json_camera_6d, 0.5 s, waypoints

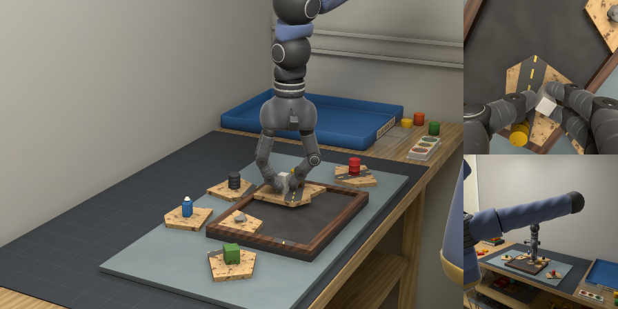R 110 50 1563, -1 94 33, -100 -1 0, 8, tips 0 -16 175, 15 15 177, -15 16 177. Camera 661, -1 -94 -34
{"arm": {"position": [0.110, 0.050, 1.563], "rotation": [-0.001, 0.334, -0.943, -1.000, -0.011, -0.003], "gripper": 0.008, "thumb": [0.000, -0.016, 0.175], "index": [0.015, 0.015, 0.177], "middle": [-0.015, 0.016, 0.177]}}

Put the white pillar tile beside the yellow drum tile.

{"arm": {"position": [0.110, 0.059, 1.568], "rotation": [0.001, 0.334, -0.943, -1.000, -0.011, -0.005], "gripper": 0.000, "thumb": [0.000, -0.011, 0.174], "index": [0.015, 0.011, 0.176], "middle": [-0.015, 0.012, 0.176]}}
